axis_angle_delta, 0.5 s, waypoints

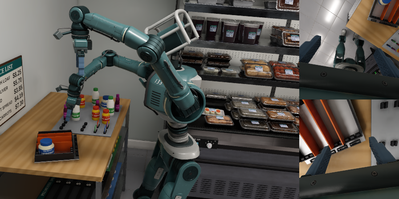R 512 -251 151, 19 -4 -98, -21 -98 0, 79. L 481 124 520, 0 0 -100, 0 -100 0, 110. Base. Camera 573 1338 850, -29 -89 -35, -96 28 7

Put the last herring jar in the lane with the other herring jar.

right position: -10.8 -16.1 0.8; rotation: 0.01 0.01 -1.00 19.4
left position: 0.0 0.0 0.0
base: 0.0 0.0 0.0
